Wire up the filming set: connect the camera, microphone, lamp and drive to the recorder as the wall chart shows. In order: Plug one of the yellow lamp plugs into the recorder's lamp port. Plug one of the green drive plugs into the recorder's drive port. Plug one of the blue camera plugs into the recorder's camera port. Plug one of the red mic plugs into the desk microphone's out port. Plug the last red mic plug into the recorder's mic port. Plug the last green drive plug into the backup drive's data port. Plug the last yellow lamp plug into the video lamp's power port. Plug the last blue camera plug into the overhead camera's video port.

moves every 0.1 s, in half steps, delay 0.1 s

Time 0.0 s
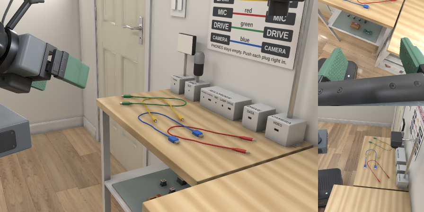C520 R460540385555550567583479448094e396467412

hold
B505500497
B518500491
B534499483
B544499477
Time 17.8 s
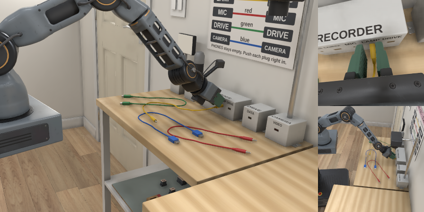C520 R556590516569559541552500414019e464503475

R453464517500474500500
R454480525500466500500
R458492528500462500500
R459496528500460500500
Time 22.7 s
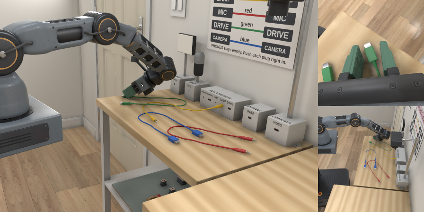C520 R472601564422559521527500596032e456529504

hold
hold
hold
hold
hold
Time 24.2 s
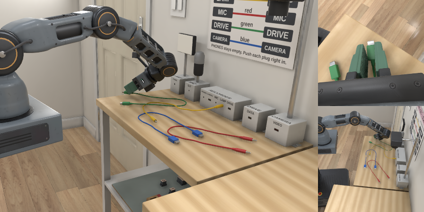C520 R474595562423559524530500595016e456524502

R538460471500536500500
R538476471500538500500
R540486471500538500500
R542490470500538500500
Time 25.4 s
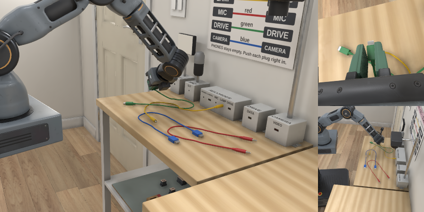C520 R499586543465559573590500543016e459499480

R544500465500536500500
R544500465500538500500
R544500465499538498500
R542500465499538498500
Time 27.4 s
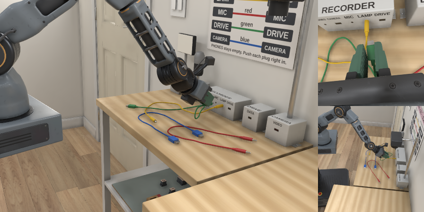C520 R547587503566559546557500418016e460493467

R545526514499508498500
R529514514
R515504509
R507502506
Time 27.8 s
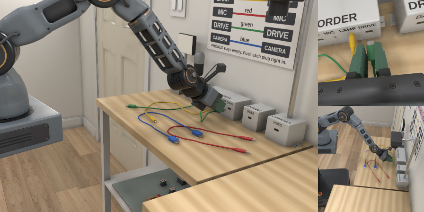C520 R556592504570559540550500414016e464501469

hold
hold
hold
R503498501
R506500504
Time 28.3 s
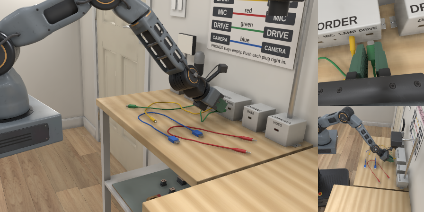C520 R557593505570559541550500414016e465502470

R509500505
R509500507
R511500506
R511500506
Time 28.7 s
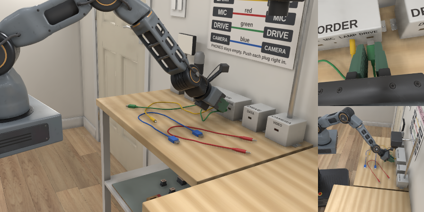C520 R559592506570559541550500414016e465503470

R510500504
R509498505
R509500507
R512500508
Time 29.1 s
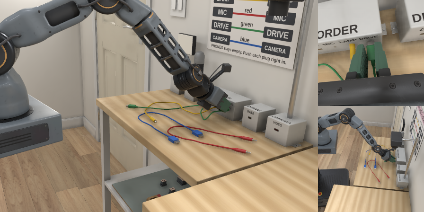C520 R561593507570559540550500414016e466505471

R515500509
R517500510
R517500510
hold
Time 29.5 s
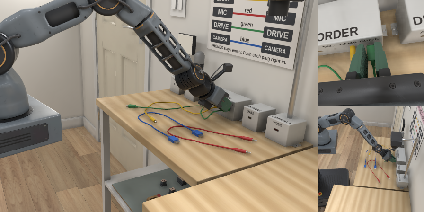C520 R562593508569560540550500414016e466506471

R511498506
hold
hold
R505498502
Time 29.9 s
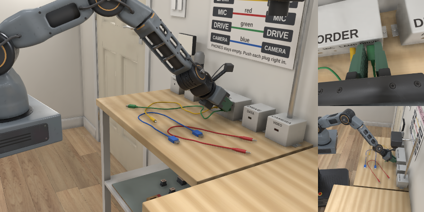C520 R562593508569560540550500414016e467506471

R500498500
R497498499
hold
hold
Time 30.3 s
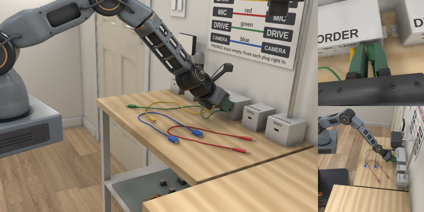C520 R562593508570559540550500414016e466506471

R499498498500500500510
R499498498500500500509
hold
hold
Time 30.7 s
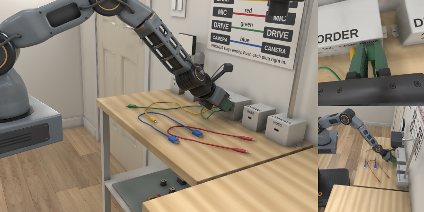C520 R562593508570559540550500414020e466506471

hold
hold
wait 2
R496492500
R490482496501502502513
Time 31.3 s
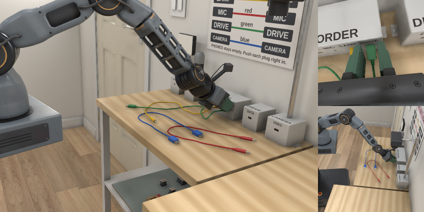C520 R562592508570559540550500414025e466505471

R480472489501508508500
R473470483500518515500
R471476482499526520500
R472486484500530522500
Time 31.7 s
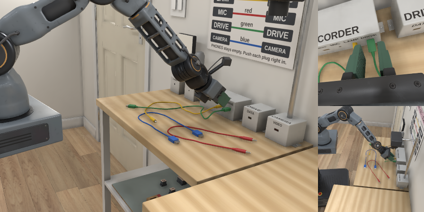C520 R558587505569564534542503409027e463499470

R474494485500532522500
R473496483499534520500
R471498482499534518500
R471498482497534514500
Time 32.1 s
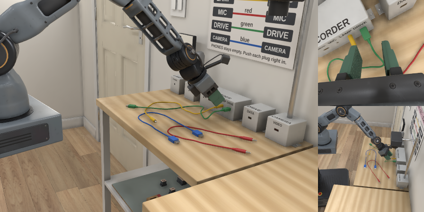C520 R552585501564574519518509402038e458493471

R471500482496536510500
R472500484496538510500
R472500484495538509500
R470502480494538507500
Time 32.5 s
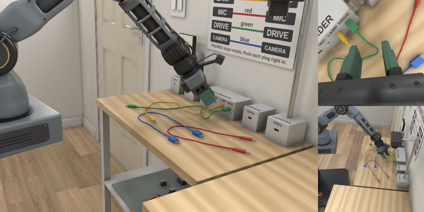C520 R546584497560580500491506401038e455490474

R470500480493536503500
R473500481492536501500
R473500483493538499500
R473502481491538495500
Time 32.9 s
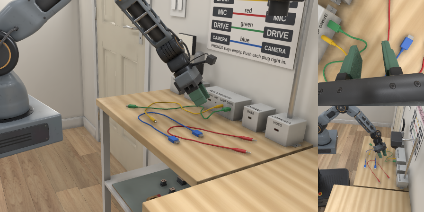C520 R539585493556580479464501407038e453489476

R470502480489536494500
R472504479488534492500
R475506480489534489500
R475508482488534487500
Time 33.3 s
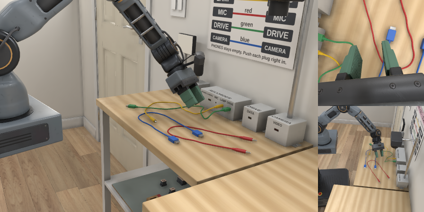C520 R533585489552575459441497419038e452490480

R477510481488532486500
R482514482487530484500
R490524480486528482500
R495532483487524484500
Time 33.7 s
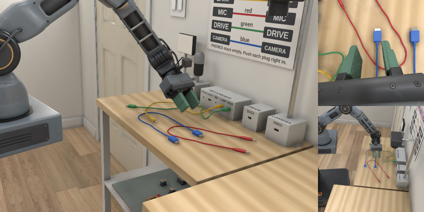C520 R529588485548564441423499436038e453494484

R499528487492516492500
R501520493
hold
hold
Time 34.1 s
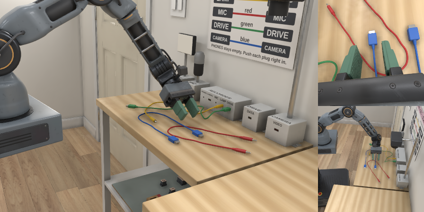C520 R529593483546559433418500443038e456500487

hold
R510508483503502501497
R521518467
R523528462503504503500
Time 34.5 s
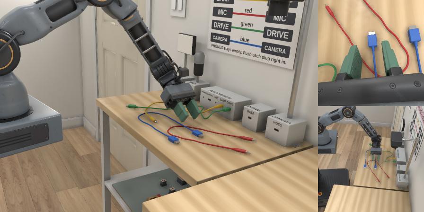C520 R530594480545560434417500444038e457501486

R522532469503504503500
R515528479503502501500
R509518490
R501508497
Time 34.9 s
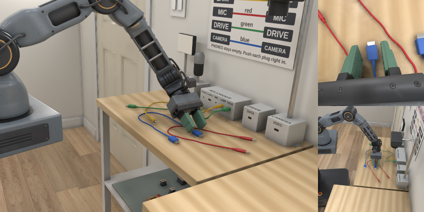C520 R534600475543562434416500446035e461505483

hold
hold
R500500500500500500465
hold
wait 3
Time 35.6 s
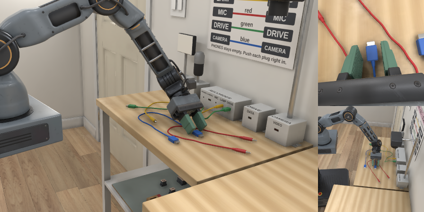C520 R534601474543562434416500446033e462506483

hold
hold
hold
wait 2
R499492503
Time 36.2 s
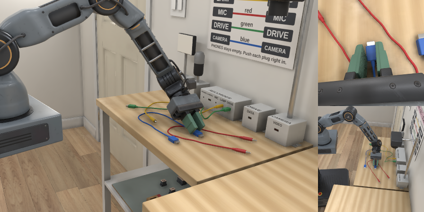C520 R534601474543562434416500446019e462506483

R500482506501498502500
R499466513507492506500
R499458520513484512500
R499462524516476517500
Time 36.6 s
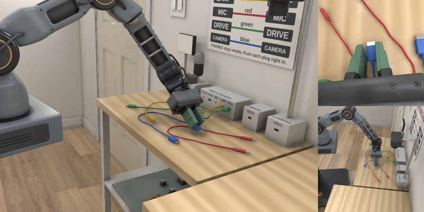C520 R534596477544565438418499442019e460503483

R500474526517472519500
R501482528517472519500
R500484530516470517500
R498486533514468514500
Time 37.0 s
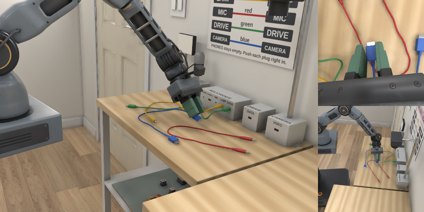C520 R534590482545578455432497427019e456494479

R499488535515466511500
R499492535515466509500
R500494537514466507500
R501494539513464505500
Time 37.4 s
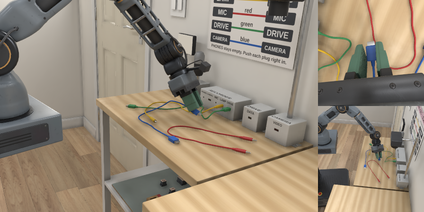C520 R534588490547585476452501412019e453489477

R500496537512464504500
R500498537511464500500
R501498539512464497500
R500500541511464495500
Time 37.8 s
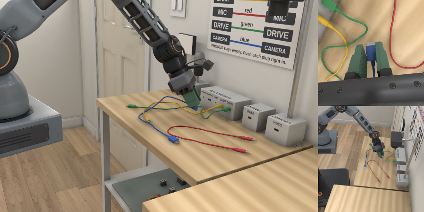C520 R534588498550587496477508403019e451487475

R499500539510464492500
R500500541509464490500
R500498541508464488500
R502498540505466485500
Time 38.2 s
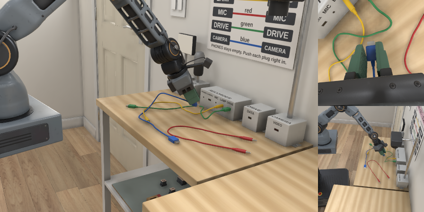C520 R534587507553583516504516401019e451487475

R501500539503466481500
R502500540504468479500
R503500540503470477500
R505502539500472474500
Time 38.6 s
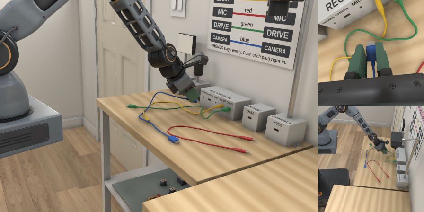C520 R535587516559574531530516406019e452488476

R509506537497474471500
R518510538497478471500
R526516537497482471500
R533522532497488482500
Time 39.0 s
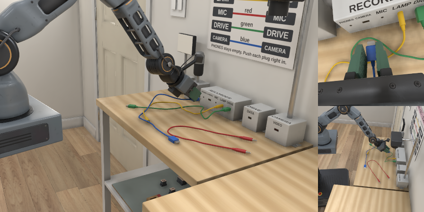C520 R538589524567562541549505413019e454492479

R531522524499496492500
R523512514
R511504506
R505498502
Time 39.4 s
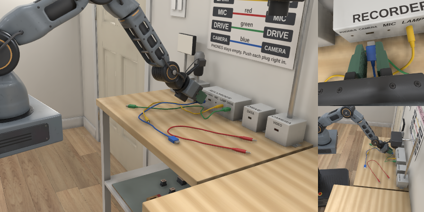C520 R544593528569558543552501415019e458499482

hold
R500500500
hold
hold
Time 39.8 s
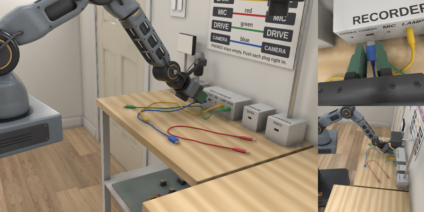C520 R544592528569558543552501415019e459500482

hold
hold
hold
hold
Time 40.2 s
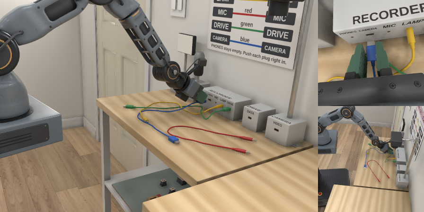C520 R544593528569559543552501415019e459500482

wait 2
R503500503
R507500506
R507500506
R507500506
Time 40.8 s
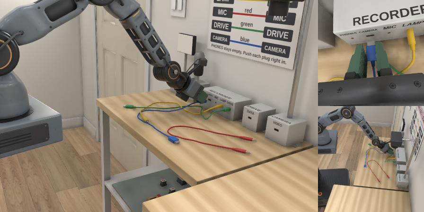C520 R545593529569558543552502415019e459500482

R509502505
R509500505
R509498505
R509498505
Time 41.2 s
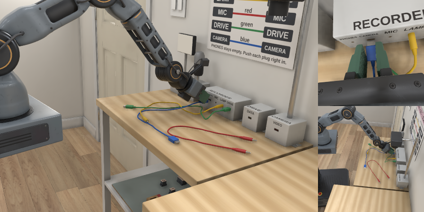C520 R546593530569559543552501415019e459501483

R509500505
R509500505
R511500506
R514500507
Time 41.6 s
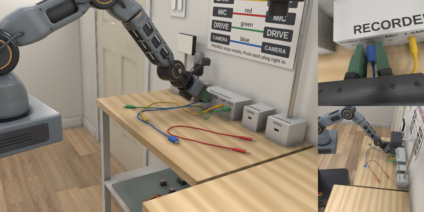C520 R548593531569559543552501414019e460502483

R515500509
R517500510
hold
hold
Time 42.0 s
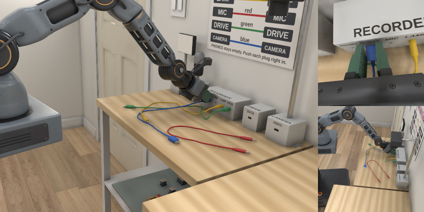C520 R549593531568559542552501415019e460503483

hold
R503500503
R497500499
hold
hold
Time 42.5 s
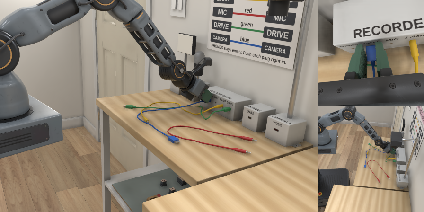C520 R549593531569559543552501414019e460503483

hold
R497500499500498500510
R497500499500498500509
hold
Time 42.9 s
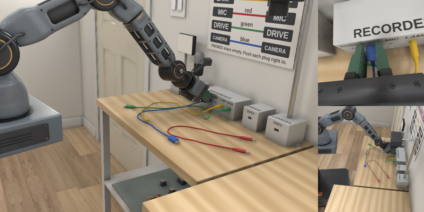C520 R549593531569558543552502415019e460503483

hold
hold
hold
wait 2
R497490497
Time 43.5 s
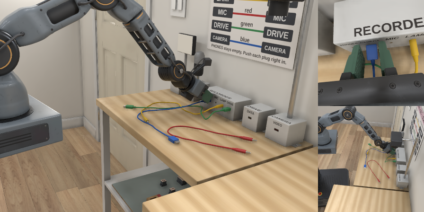C520 R549593531569559543552501415028e460503483

R492480492501502502500
R491466473501506508500
R492460454502512514500
R499468440499520520500
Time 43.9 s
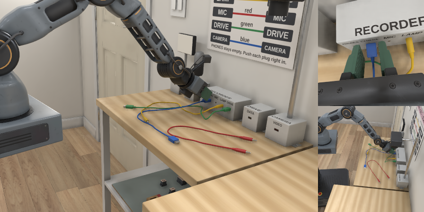C520 R547589529568560542551503414028e458499481

R507484434498524522500
R515496431496528521500
R519500430494532518500
R519500431493536514500
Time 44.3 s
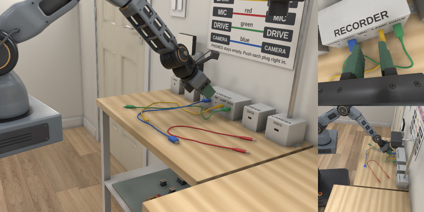C520 R548584515565570530535509407028e457493476

R519500431490536508500
R519500431490538502500
R520500433490538498500
R519498436491538495500
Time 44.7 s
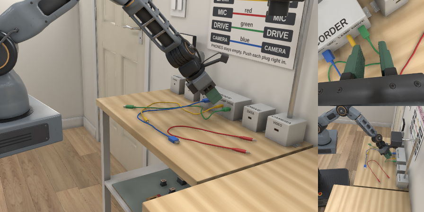C520 R552584500565576509508505400028e457493473

R520498438492536490500
R518500439492536486500
R518502439493534483500
R519506440493532479500
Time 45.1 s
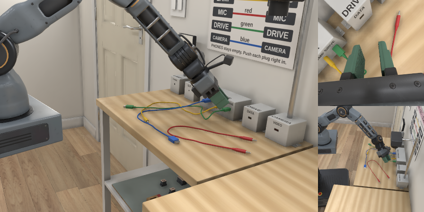C520 R556584486569571486482499402028e459494472

R522514443493530477500
R522530454496524480500
R520540466498518486500
R513536479499510492500
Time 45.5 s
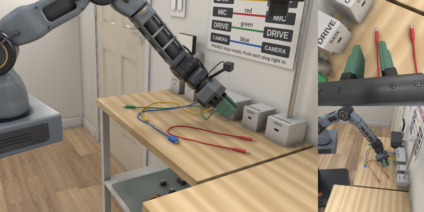C520 R560588475574559468461499408028e463500472

R508524492
hold
hold
R500500500
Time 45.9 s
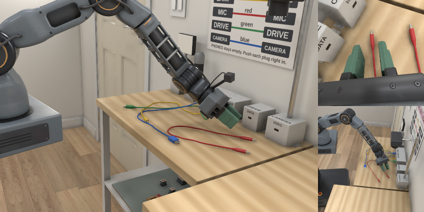C520 R562593472575557465457500410028e466506472

hold
R502502499500500500497
R517508493500502500500
R531516485500504500500
R538528482500504500500
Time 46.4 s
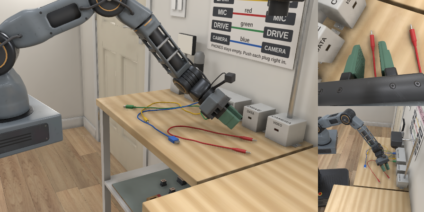C520 R564594471574556464457500410028e467507472

R536534483
R523530488500502500500
R513520495
R504510500
